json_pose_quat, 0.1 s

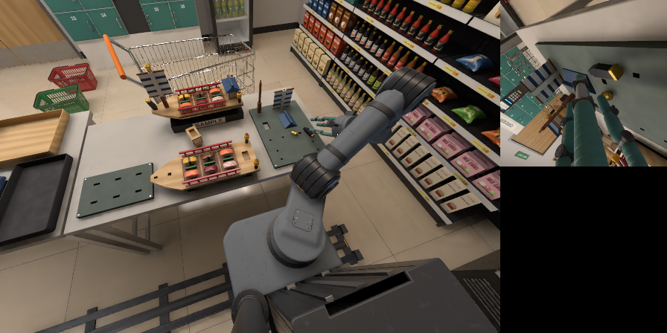R 528 -356 77, 78 24 -58, -50 -30 -81, 44. Base. Camera 5 148 727, 50 -16 -85, -30 -95 0
{"arm": {"position": [0.528, -0.356, 0.077], "rotation": [0.350, -0.749, 0.476, -0.300], "gripper": 0.044}, "base": [0.000, 0.000, 0.000]}

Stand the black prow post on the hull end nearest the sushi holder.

{"arm": {"position": [0.525, -0.356, 0.072], "rotation": [0.362, -0.700, 0.533, -0.309]}}
